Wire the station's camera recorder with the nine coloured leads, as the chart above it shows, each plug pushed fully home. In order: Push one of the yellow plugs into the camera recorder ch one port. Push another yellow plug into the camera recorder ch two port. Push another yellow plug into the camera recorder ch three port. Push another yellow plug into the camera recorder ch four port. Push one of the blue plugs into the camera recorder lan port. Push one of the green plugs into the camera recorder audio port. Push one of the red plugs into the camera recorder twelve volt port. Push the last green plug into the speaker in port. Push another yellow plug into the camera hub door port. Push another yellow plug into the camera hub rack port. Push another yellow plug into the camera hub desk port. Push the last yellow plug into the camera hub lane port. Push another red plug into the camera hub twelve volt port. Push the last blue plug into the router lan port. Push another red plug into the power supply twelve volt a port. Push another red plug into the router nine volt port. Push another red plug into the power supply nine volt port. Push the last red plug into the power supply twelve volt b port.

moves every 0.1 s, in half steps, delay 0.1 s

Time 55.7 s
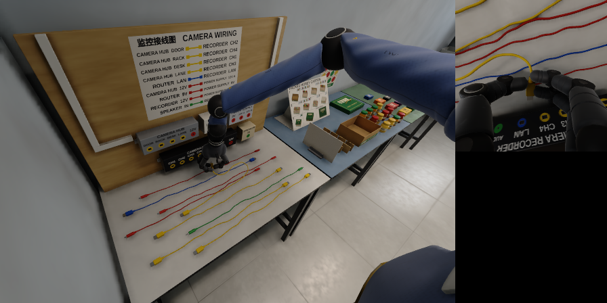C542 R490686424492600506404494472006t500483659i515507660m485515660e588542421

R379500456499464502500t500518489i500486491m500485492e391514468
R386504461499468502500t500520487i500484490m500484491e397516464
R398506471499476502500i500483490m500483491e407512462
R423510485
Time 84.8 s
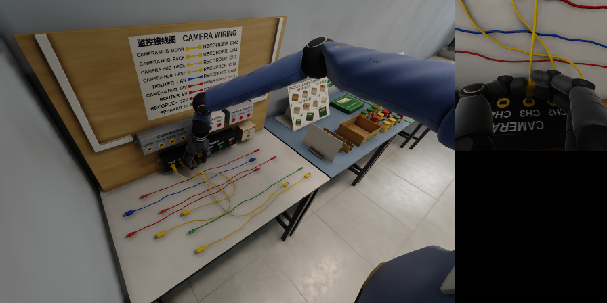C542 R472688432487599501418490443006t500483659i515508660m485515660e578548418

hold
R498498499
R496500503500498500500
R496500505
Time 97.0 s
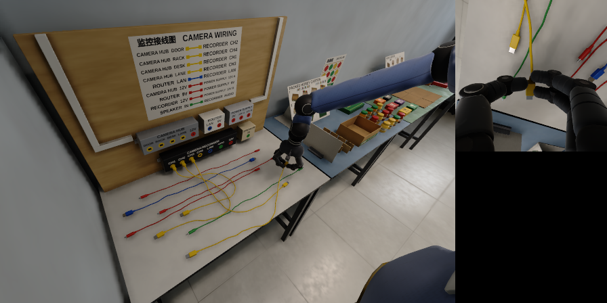C542 R587685433504599511414498551006t500483659i515508659m485515660e672542411

R367492501500452504500e401500535
R364492502502452505500e401502530
R366494502500452504500e397506526
R365496504500452504500e394506523
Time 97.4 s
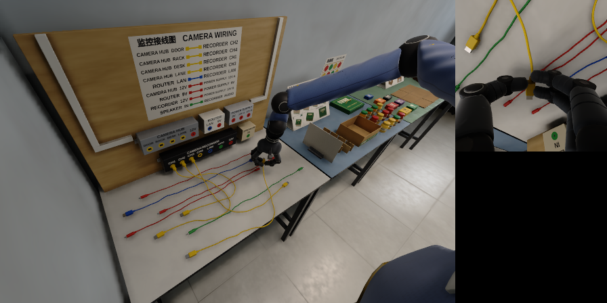C542 R558683434498599511402496518006t500483659i515508659m485515660e651543419

R365496504500452504500e394504518
R366498502500452504500
R366498502500452504500
R366502502498454504500
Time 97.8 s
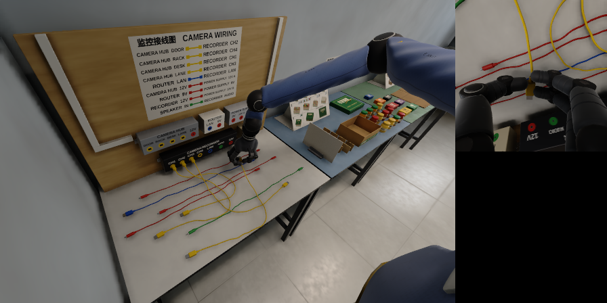C542 R526683435491599508403493478006t500483659i515508659m485515660e627543423

R365504504498454504500e377508499
R372508508498458504500e379508493
R382510510500466504500e384514489
R410514512501480503500
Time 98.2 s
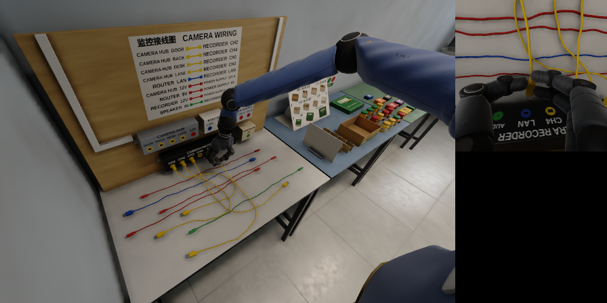C542 R497685436488599502415490448006t500483659i515508659m485515660e601545423

R439512513
R472508509
hold
hold
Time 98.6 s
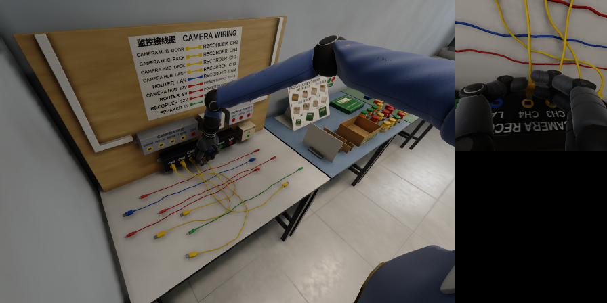C542 R483688439487599500421490440006t500483659i515508659m485515660e587547420

hold
hold
R498498499
R496498503
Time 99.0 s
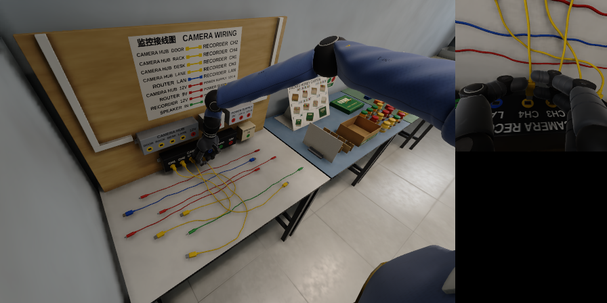C542 R483688439486599501420489440006t500483659i515508659m485515660e587548420

R497498505
R497500507
R495500506500498500500
R495498506
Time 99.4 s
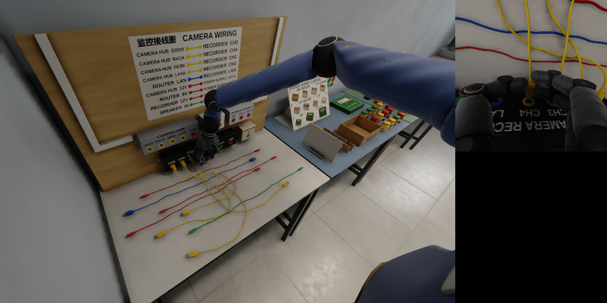C542 R482689441486599501420489441006t500483659i515508659m485515660e586548420

R495496506
R493496505
R492496507
R492496507
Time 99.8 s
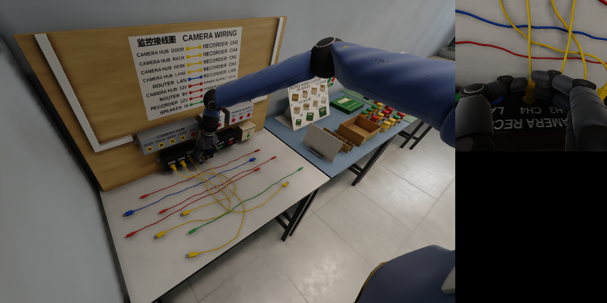C542 R481689442486599500421489440006t500483659i515508659m485515660e585548420

R491496509
R491496509
R491496509
R489496513
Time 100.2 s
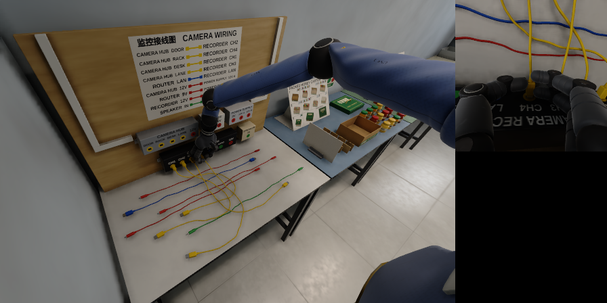C542 R480689444486599500421489440006t500483659i515508660m485515660e583549419

R489494513
R489494515
R490496511
R489496515
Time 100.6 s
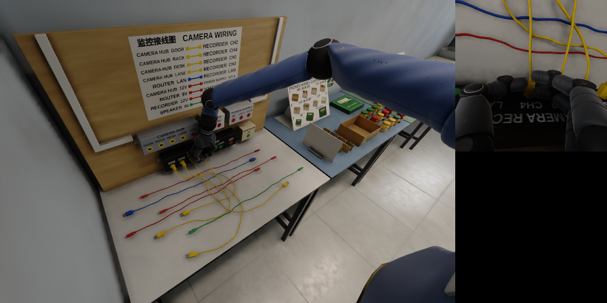C542 R479689445486599500421489440006t500483659i515508660m485515660e582549419

R487496518
R499498497
R501496498
hold
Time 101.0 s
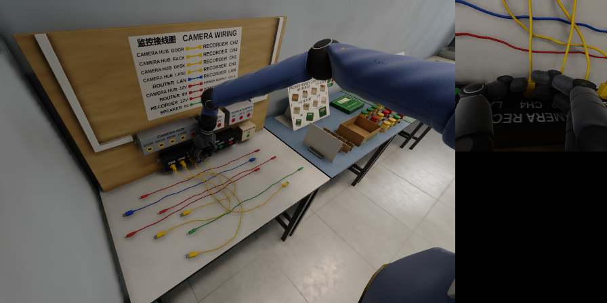C542 R479689445486599501421489440006t500483659i515508660m485515660e582550419

hold
hold
hold
hold
R501494498
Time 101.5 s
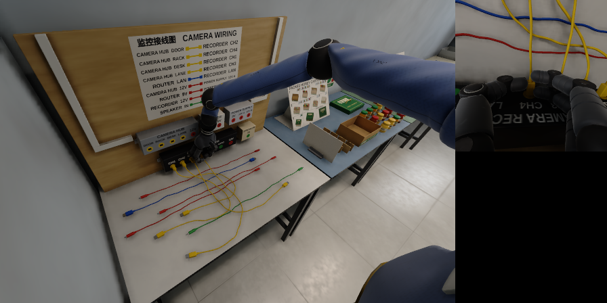C542 R479689445486599501421489440006t500483659i515508660m485515660e583550419

hold
R501496498
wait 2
Rt500518488i500487492m500485492
R502496496t500508494i500498496m500494496
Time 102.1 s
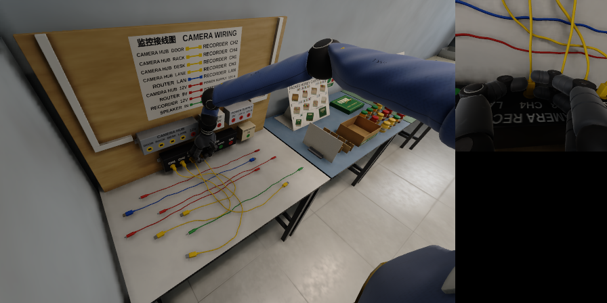C542 R479689445486599501421489440006t500483659i515508660m485515660e583549419

Rt500497500i500510500m500504500
Rt500493501i500514501m500507500
Rt500492501i500514501m500507500
Rt500494500i500507501
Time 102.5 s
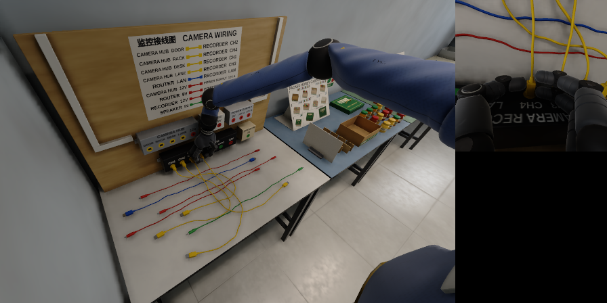C542 R480689445486599501421489440018t500479659i515518660m485520660e583549419

Rt500498499m500502500
R500494496
R502480496t500501500
R509464495500502500500
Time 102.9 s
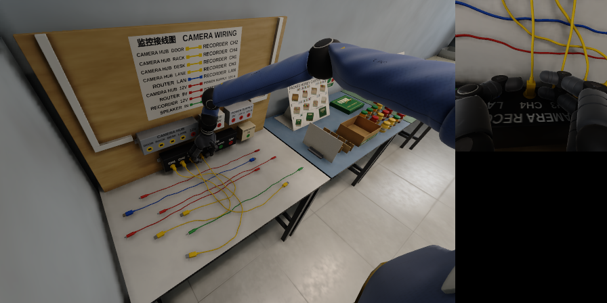C542 R480688444486599501421489440025t500475658i515523660m485523660e583549419

R528450493500510500500
R546446491503520499500
R564456495503536499500e563484512
R574474498501548498500e562496510
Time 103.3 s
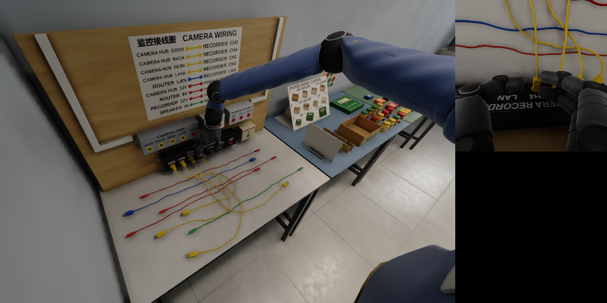C542 R487679444486599504415490448024t500476658i515523660m485523660e592544421

R580490500502554496500e559504506
R579496502502556496500e558508503
R579498507500556496500e555510502
R580498509500554496500e548510501
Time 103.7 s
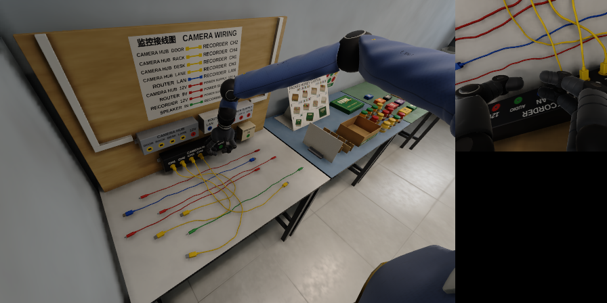C542 R504677445491599509401492486024t500476658i515523660m485523660e606543423

R579498511500554496500e547510500
R576500512502554496500e540510499
R578502517501556494500
R575502520500556496500
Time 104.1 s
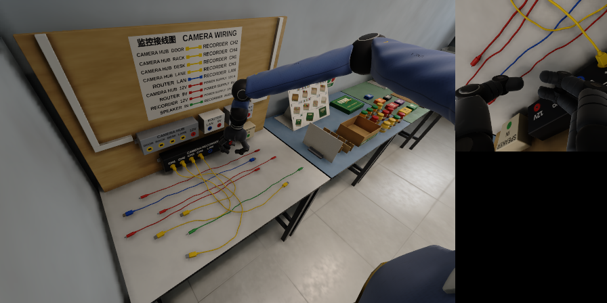C542 R520678448497599512403494525024t500476658i515523660m485523660e618545423

R575506520500554496500
R576508521498554495500
R573512524498554495500e521512497
R570522525498554495500e517512497
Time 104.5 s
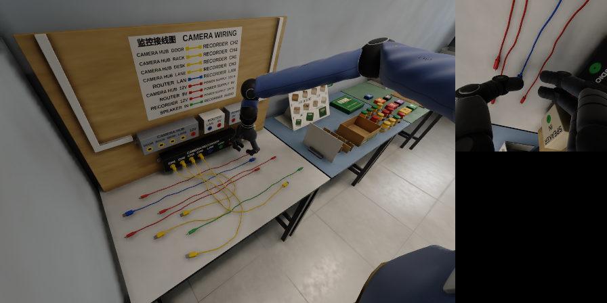C542 R537679453505599510421498562024t500476658i515523660m485523660e626547423

R550532520499542497500
R532536513501528498500
R513522504501514498500
hold
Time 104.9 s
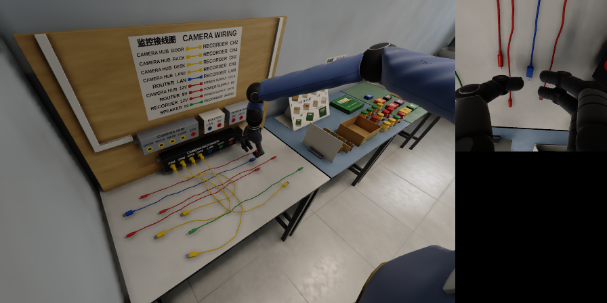C542 R546687457510599507441500581024t500476658i515523660m485523660e629550422

hold
hold
R500520496500504500500
R500544496500508500500
